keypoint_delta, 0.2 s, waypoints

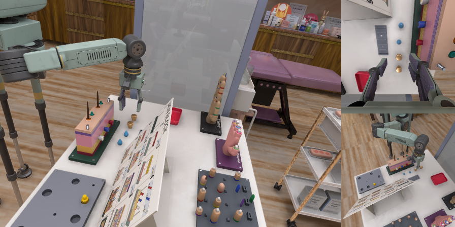R -94 493 796, 0 100 0, -99 0 14, 55. Camera 622, 8 53 84, 99 -14 0

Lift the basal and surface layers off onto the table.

R487467467508500499492500502
